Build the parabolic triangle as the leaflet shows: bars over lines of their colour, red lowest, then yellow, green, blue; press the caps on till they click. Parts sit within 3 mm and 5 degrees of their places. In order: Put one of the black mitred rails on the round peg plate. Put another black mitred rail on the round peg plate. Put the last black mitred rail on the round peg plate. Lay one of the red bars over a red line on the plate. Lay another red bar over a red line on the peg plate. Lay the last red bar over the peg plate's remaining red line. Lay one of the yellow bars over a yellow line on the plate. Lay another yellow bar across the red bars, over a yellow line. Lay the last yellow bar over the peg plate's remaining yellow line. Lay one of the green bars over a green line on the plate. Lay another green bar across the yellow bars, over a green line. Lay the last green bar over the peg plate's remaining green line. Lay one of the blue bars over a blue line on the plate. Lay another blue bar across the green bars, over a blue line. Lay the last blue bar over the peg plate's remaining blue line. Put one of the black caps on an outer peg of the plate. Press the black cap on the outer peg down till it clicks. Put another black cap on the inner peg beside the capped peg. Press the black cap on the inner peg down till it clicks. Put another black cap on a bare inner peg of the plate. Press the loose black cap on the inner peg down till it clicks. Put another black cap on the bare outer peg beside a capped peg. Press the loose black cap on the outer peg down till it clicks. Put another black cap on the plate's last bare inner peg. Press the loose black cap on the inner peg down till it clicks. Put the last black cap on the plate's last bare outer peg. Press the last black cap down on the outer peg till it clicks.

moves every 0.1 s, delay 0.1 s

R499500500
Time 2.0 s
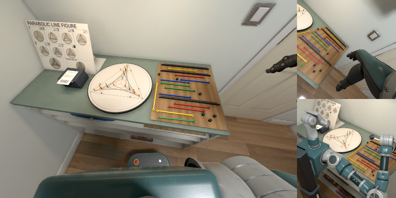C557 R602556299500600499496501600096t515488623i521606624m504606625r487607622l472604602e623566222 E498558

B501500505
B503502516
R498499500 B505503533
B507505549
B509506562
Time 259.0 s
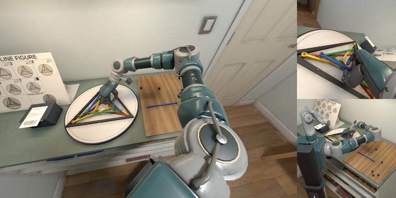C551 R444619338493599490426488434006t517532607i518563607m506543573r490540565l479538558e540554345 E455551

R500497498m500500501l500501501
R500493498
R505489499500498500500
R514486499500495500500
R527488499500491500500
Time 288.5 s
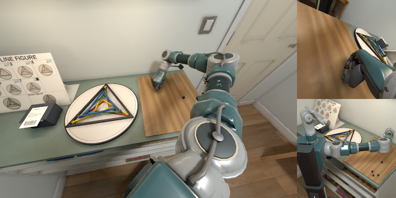C551 R518627374497600495442494418003t518533606i519558608m507544568r490540561l479540555e571556333 E455551

R500486498m500500497r500500497l500501498
R500486498
R500487499
R500490499m500501498r499501498l500501498
hold
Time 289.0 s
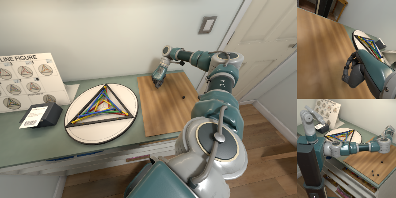C551 R518620374497600495442494418003t518533606i519558608m507544565r491540558l479541552e572555333 E455551

R500498498
Rr500502499
hold
R495498498
R486495496500499500500
R471493492500497500500
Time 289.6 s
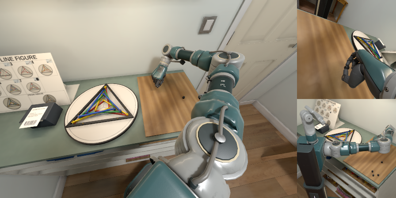C551 R517619374497600495442494419003t518533606i519558608m507545563r490543556l478542551e572555333 E455551

R456492489500496500500
R445493487500496500500
R443494486500496500500e469498516
R443494486500495500500e466495515
R443494486501495501500
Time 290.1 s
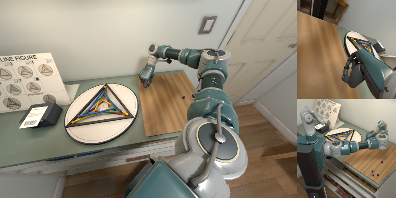C551 R496616369498600494448494415003t518533606i519558608m507545563r490543556l478542551e562554338 E455551

R443495486501495501500
R444496486500495500500
R443496486500496500500
R443496486500496500500e451499508
R444497486501495501500e450498504
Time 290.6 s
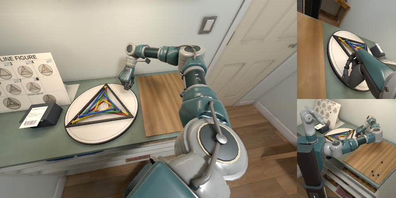C551 R467614363498600494455494411003t518533606i519558608m507545563r490543556l478542551e541554345 E455551

R444497486501495501500
R444498486501496501500
R444499486500496500500
R453500488500496500500
R466501491501497500500e462501491
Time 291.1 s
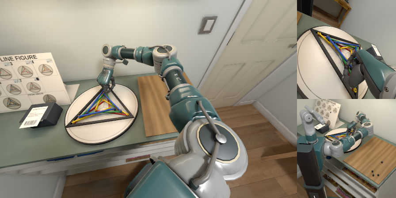C551 R438613356499600494463494407003t518533606i519558608m507545563r490543556l478542551e514555345 E455551

R482502494
R492501497
hold
hold
R500499498
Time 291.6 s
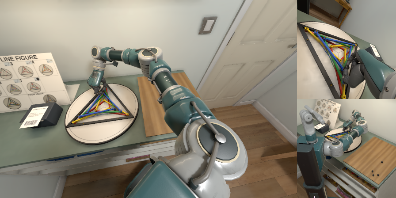C551 R428615354499600494465494406003t518533606i519558608m507545563r490543556l478542551e504555342 E455551

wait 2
R500501498500499500500
R500503499
R500504499499499500500
R500503499
R500503498
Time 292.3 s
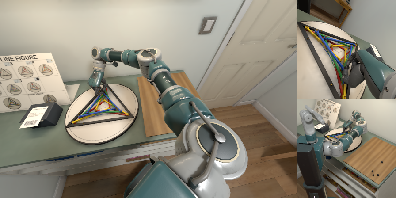C551 R428616354499600494466493406003t518533606i519558608m507545563r490543556l478542551e503556342 E455551

R500503498
R500504498t500504497i500496498
R500504498
hold
hold
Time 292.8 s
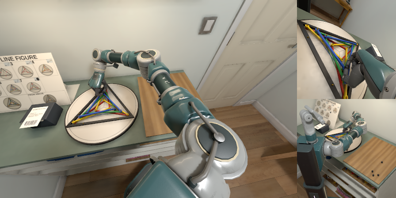C551 R428618354499600493466493406003t518534606i518558608m507545563r490543556l478542551e502557342 E455551

hold
Rt500501499i500498499
Rt500499500i500499500
Ri500501500
Rt500498500i500502500
Rt500498500
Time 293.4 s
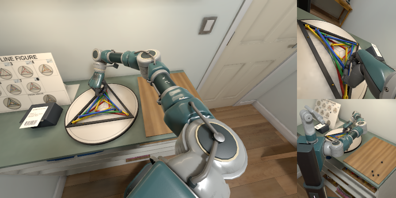C551 R428618354499600493466493406004t518533606i518559608m507545563r490543556l478542551e502558342 E455551

Rt500497501i500503500
Rt499494501i499506499m500499504r500499504l500499503
Rt499496500i499505500m500500506
Rm500500506r500498507l501498506
Rm500500506l500499504
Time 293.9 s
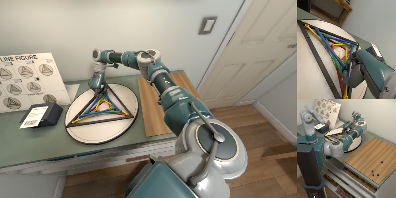C551 R428618354499600493466493406013t517527607i517565607m507544567r490542559l478541553e502557342 E455551

R500497499t500501500m500499505r500500504l500500503
R500491498r500500502l500500502
R500487497m500500502r500500502
R500487496500500501500
R499490494498500501500r500500502l500500501
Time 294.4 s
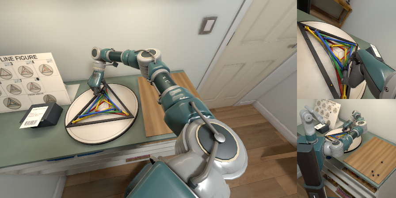C551 R428615354499600493466493406012t517527606i517566608m507543573r490541565l478540558e503556342 E455551

R498493492497500501500
R497497490496500501500
R497501489496500502500l501499501
R498504492
R500506496
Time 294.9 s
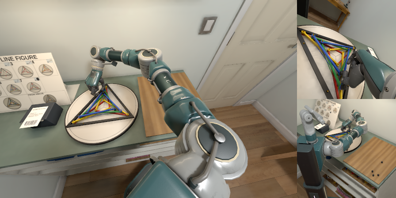C551 R426613350496599488467488407012t517528606i517566608m507544574r490541566l478539559e503557342 E455551

R500509498
R500511498
R501513498
R501511498499500499500t501498503e497504498
Re495504499
